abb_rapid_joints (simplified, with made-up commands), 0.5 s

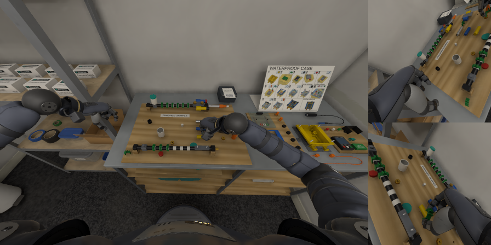R joints 37 40 -50 124 37 -79 34, 469 -104 126, 1 1 -100, 88 48 1, 14, tips 15 27 124, 15 66 125, 6 44 63, -10 42 57, -22 41 51. L joints 31 78 -29 118 80 -60 4, 476 327 210, 1 0 -100, -87 50 0, 25, tips 15 -19 124, 15 -75 125, 6 -43 74, -10 -40 66, -22 -39 60. Torso joints 783. Base. Head 0 50. Camera 127 0 630, 64 0 -77, 0 -100 0
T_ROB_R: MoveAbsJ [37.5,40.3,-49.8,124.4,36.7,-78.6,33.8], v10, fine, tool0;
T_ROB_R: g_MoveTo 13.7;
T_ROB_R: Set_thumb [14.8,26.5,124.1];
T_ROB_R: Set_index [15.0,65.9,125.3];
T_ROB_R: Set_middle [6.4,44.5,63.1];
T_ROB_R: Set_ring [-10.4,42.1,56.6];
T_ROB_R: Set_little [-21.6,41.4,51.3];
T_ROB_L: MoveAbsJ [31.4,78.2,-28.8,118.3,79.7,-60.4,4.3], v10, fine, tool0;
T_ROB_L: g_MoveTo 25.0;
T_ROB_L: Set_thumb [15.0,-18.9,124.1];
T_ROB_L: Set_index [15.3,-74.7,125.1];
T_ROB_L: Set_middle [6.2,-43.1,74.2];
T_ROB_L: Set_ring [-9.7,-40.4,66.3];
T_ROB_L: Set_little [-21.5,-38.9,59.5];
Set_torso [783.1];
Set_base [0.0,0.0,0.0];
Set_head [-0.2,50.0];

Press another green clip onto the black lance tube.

T_ROB_R: MoveAbsJ [32.6,20.2,-60.4,122.3,5.6,-100.7,62.6], v200, fine, tool0;
T_ROB_R: g_MoveTo 0.0;
T_ROB_R: Set_thumb [15.4,36.8,121.9];
T_ROB_R: Set_index [16.4,55.7,122.8];
T_ROB_R: Set_middle [6.4,44.5,63.0];
T_ROB_R: Set_ring [-10.6,42.4,56.4];
T_ROB_R: Set_little [-21.2,41.4,51.2];
T_ROB_L: MoveAbsJ [31.4,78.1,-28.8,118.4,79.6,-60.5,4.5], v10, fine, tool0;
T_ROB_L: Set_thumb [14.6,-19.5,124.3];
T_ROB_L: Set_index [15.3,-74.4,125.0];
T_ROB_L: Set_middle [6.2,-43.0,73.9];
T_ROB_L: Set_ring [-9.7,-40.6,65.8];
T_ROB_L: Set_little [-21.3,-38.8,59.6];
Set_base [0.1,0.0,0.0];
Set_head [0.0,50.0];
